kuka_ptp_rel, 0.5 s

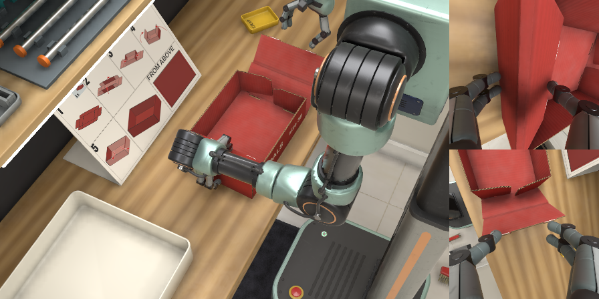R joints -25 34 128 38 -79 33, 351 -270 182, 27 22 -94, 95 -25 21, 70, tips 0 -44 144, 12 43 145, -12 43 145. L joints -3 -3 87 25 -86 85, 391 110 49, -2 -47 -88, -4 -88 47, 70, tips 0 44 144, 12 -43 145, -12 -43 145. Torso joints 889. Base. Camera -25 732 1202, 31 -48 -82, -88 -47 -5

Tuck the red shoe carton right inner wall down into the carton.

R: PTP_REL {A1 11.01, A2 -9.24, A3 -17.28, A4 -8.33, A5 -2.90, A6 -3.83}
R: GRIP(69.6)
L: PTP_REL {A1 -0.11, A2 0.08, A3 0.15, A4 0.08, A5 -0.01, A6 -0.01}
L: GRIP(68.0)
